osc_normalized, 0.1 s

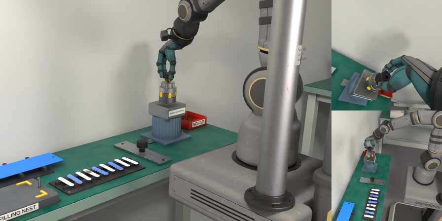R 467 -78 990, -1 1 -100, 96 -27 -1, 26, tips 11 20 104, 21 58 105, 5 61 105. Base. Camera -483 821 1264, 70 -66 -28, -68 -73 3

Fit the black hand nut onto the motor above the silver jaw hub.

[-0.002, -0.002, 0.001, 0.001, -0.004, -0.270, 0.72, 0.000, 0.000, 0.000, 0.000, 0.000, 0.000, 0.000, 0.000, 0.000, 0.000, 0.000, 0.000]
